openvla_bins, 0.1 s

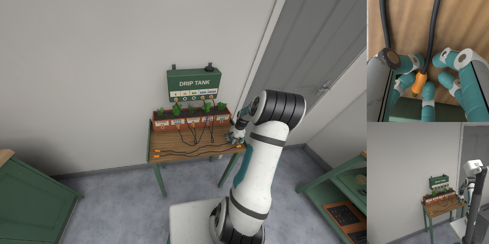R 368 136 901, 2 69 72, 48 -64 60, 30, tips 0 -22 147, 22 -7 147, 13 18 147, -14 20 147, -24 -8 147. Base. Camera 732, 0 -73 -68

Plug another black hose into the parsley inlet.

128 129 128 128 128 128 32 128 129 128 127 128 128 127 127 128 128 128 128 128 128 128 128 128 128
